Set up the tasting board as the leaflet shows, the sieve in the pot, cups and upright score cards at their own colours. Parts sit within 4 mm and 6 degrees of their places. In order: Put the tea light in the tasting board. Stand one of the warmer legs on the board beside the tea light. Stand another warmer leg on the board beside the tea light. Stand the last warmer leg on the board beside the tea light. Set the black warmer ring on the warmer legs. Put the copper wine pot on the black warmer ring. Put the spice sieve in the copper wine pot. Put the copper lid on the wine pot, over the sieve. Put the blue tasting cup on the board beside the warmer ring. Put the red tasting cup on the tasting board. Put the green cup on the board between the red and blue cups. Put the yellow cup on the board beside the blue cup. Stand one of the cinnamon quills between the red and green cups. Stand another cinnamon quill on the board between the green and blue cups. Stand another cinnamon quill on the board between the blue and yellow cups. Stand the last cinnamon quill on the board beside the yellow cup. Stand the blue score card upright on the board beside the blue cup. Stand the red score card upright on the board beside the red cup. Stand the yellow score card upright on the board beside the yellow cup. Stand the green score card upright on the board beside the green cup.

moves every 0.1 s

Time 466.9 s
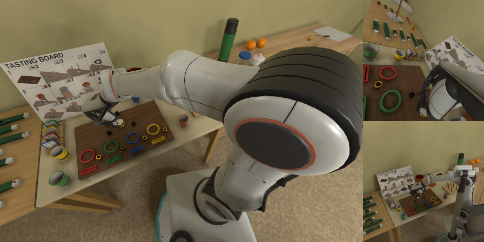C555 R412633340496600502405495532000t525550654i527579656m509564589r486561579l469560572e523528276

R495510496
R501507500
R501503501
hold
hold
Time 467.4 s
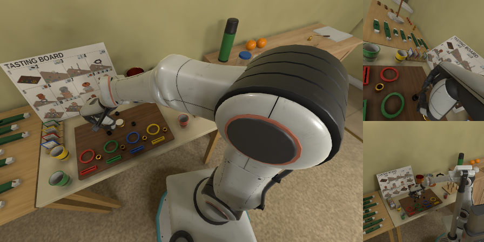C555 R410637339494600502405494532000t525550654i527579656m509564589r486561579l469560572e521529277

hold
hold
hold
R502499500
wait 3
R501500500
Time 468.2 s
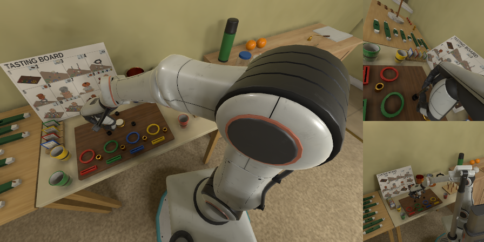C555 R410637339494600502405494532000t525550654i527579656m509564589r486561579l469560572e521529277

R501501500
R501503500
R501504500
R501504499
R501504499
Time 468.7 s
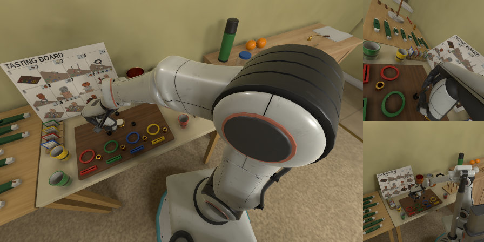C555 R410639339494600502405494532000t525550654i527579656m509564589r486561579l469560572e520529277

R501505500
R501505500
R501503500
R501501500
hold
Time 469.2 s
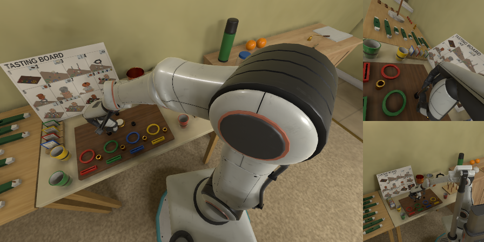C555 R411641339494600502405494532000t525550654i527579656m509564589r486561579l469560572e520529278

hold
Rt500503499i500497499
Rt500501500i500499500
Rt500499500i500501500
Rt500498500i500502500
Rt500498500i500502500
Rt500497500i500503500
Rt500495500i499507500m500499505r500498503l501498503
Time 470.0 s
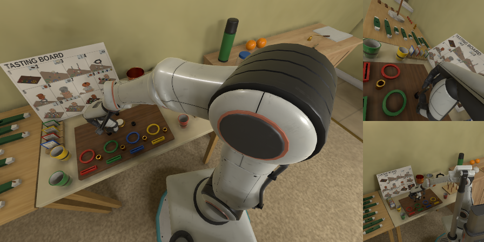C555 R411641339494600502405494531004t524547654i526582657m509564589r486561579l469560572e519529278

Rm500499508r500498505l500499505
Rt500499500m500499508r501496507l500498505
Rm500500508r500498508l502496505
R501495500m500499508r500499506l502497505
R501486500r500501505l501498504
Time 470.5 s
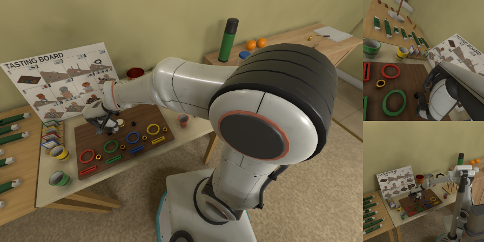C555 R411641339494600502405494532009t524545654i525588657m509562602r486557590l470555580e520529278

R506480503t500499501i499501500r500500503
R521482512500498500500r500500503l500500502
R534487521500497499500m499500501l500501502
R542492527500497499500
R545496529500497499500m500500501
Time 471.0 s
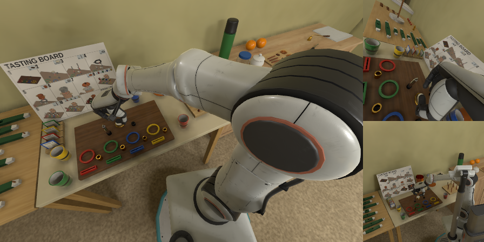C555 R423633347494600502404494528010t524544655i525590657m509561605r486557594l470555584e526528274

R547498529500497499500
R546498529499497499500
R546498529499497499500
R546498529500496498500
R547498529500496498500
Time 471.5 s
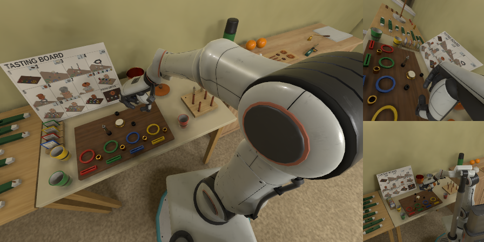C555 R448632362494600502403494522011t524543655i525590657m509561606r486557594l470555584e527528275

R546498529500497498500
R546498529499497498500
R546498530499497498500
R546499530500497498500
R546498529500497498500
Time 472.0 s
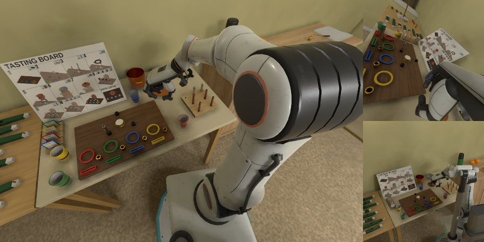C555 R470630377494600501402494517011t524543655i525590657m509561606r486557594l470555584e527529284

R546497528500497498500
R546498529500497498500
R546498529499497499500
R546498529499497499500
R546498529500496498500
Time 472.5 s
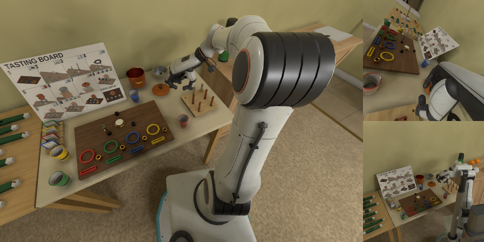C555 R497629394495600500401495510011t524543655i525590657m509561606r486557594l470555584e531533298

R543499527500497498500
R537503523500498499500
R528507517500498499500
R514510509
R503509502
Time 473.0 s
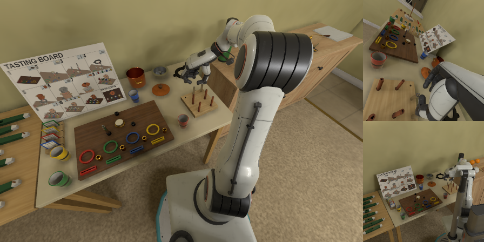C555 R513630405495600500400495506011t524543655i525590657m509561606r486557594l470555584e535538310

R500506499
R500503499
hold
hold
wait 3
R500498498
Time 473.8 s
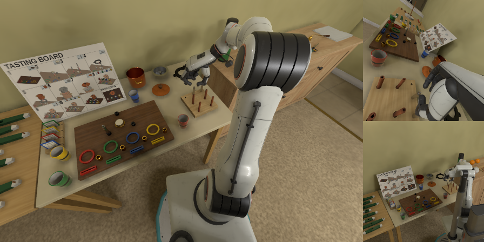C555 R514633405496600500400496506011t524543655i525590657m509561606r486557594l470555584e535538311

R499498498
hold
R500500499
hold
hold
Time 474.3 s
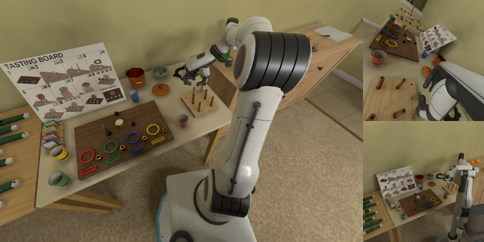C555 R513633405496600500400496506011t524543655i525590657m509561606r486557594l470555584e535538311

R500505499
R500513498
R500519498499500499500
R501520499
R500516499500500500500
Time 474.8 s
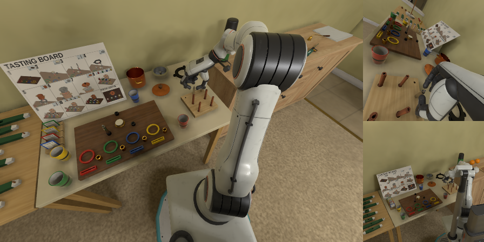C555 R513641404497600499400497506011t524543655i525590657m509561606r486557594l470555584e535539313

R500510499
R500504499
R501502499
hold
hold
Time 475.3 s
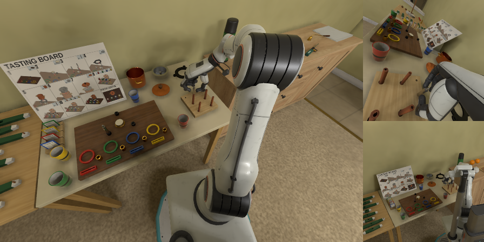C555 R513644404497600499400497506011t524543655i525590657m509561606r486557594l470555584e536540314

Rt500505500i501495500
hold
Rt500505500i501495500
Ri500495500
Rt500502500i500495500
